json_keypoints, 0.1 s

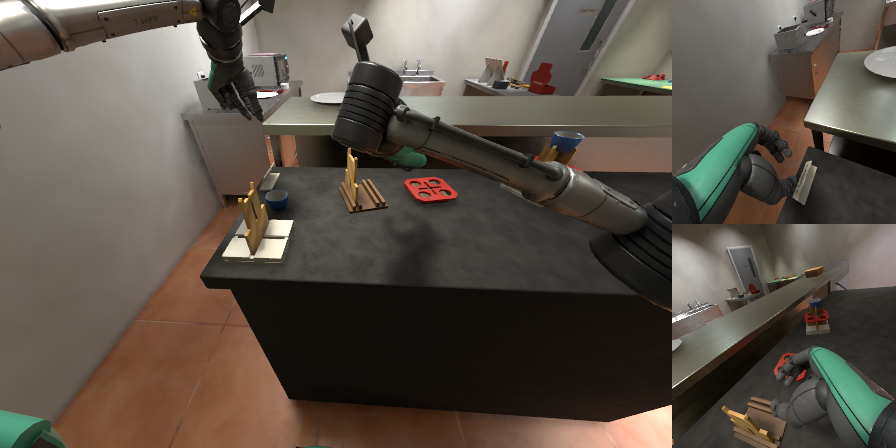R 561 -20 1167, 72 28 -64, 38 -92 3, 26, tips 15 26 124, 24 67 126, 6 67 125, -10 40 66, -21 39 60. L 681 289 1196, 24 -21 -95, -61 -79 2, 26, tips 15 -26 124, 24 -67 126, 6 -68 125, -10 -40 66, -22 -39 59. Base. Head 8 34. Camera 131 13 1333, 76 12 -64, 14 -99 -1
{"right": {"points": [474.8, -53.7, 1243.5, 551.9, 0.6, 1165.8, 569.4, -41.5, 1167.2], "thumb": [15.1, 26.4, 124.4], "index": [23.6, 67.5, 125.5], "middle": [6.0, 66.7, 125.4], "ring": [-9.7, 40.2, 66.4], "little": [-20.8, 38.7, 59.8]}, "left": {"points": [652.9, 313.4, 1309.6, 667.1, 270.2, 1196.2, 695.1, 306.9, 1195.2], "thumb": [14.8, -26.3, 124.2], "index": [24.0, -67.4, 125.6], "middle": [6.1, -67.6, 125.2], "ring": [-9.8, -40.1, 65.8], "little": [-21.6, -39.5, 59.1]}, "base": [0.0, 0.0, 0.000], "head": [0.140, 0.594]}

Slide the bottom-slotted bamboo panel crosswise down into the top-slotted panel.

{"right": {"points": [491.8, -13.2, 1229.3, 569.3, 40.4, 1151.7, 586.0, -1.9, 1152.5], "thumb": [15.2, 26.3, 124.4], "middle": [6.0, 66.9, 125.4], "ring": [-10.1, 40.3, 66.8], "little": [-20.5, 38.8, 59.8]}, "left": {"points": [652.7, 313.4, 1309.6, 666.9, 270.2, 1196.2, 694.9, 306.7, 1195.1], "thumb": [14.9, -25.9, 124.2], "ring": [-9.8, -40.0, 65.8], "little": [-21.3, -39.5, 58.5]}, "base": [-0.1, -0.1, 0.000]}
